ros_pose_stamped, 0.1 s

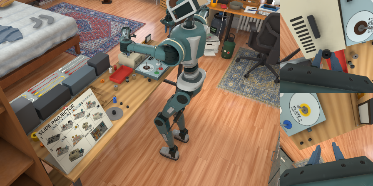R 390 -474 152, 0 -1 -100, 99 -17 0, 38. L 525 20 139, -1 0 -100, -87 50 1, 28. Base. Camera -457 1410 1201, 39 -63 -67, -85 -52 -1
right_pose: {position: {x: 0.3901, y: -0.4739, z: 0.1520}, orientation: {x: 0.765, y: 0.644, z: -0.002, w: 0.002}}
right_gripper: {position: 0.0376}
left_pose: {position: {x: 0.5250, y: 0.0200, z: 0.1387}, orientation: {x: 0.500, y: -0.866, z: -0.001, w: 0.003}}
left_gripper: {position: 0.0275}
base: {forward: 0.0000, left: 0.0000, turn_left: 0.000}

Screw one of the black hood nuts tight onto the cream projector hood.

right_pose: {position: {x: 0.3898, y: -0.4739, z: 0.1519}, orientation: {x: 0.765, y: 0.644, z: -0.001, w: 0.002}}
left_pose: {position: {x: 0.5249, y: 0.0200, z: 0.1388}, orientation: {x: 0.503, y: -0.864, z: -0.001, w: 0.003}}
left_gripper: {position: 0.0000}
